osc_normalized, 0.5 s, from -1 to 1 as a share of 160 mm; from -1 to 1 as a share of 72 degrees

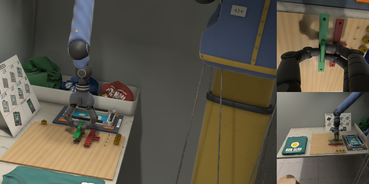R 379 -611 54, -2 6 -100, -30 95 6, 9, tips 0 -17 157, 15 14 159, -15 15 159. Camera 2032 234 803, -90 -33 -28, -38 91 15

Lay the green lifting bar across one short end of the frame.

[-0.532, -0.459, 0.286, -0.039, -0.012, 0.001, 1.00, 0.000, 0.000, 0.000, 0.000, 0.000, 0.000, 0.000, 0.000, 0.000]
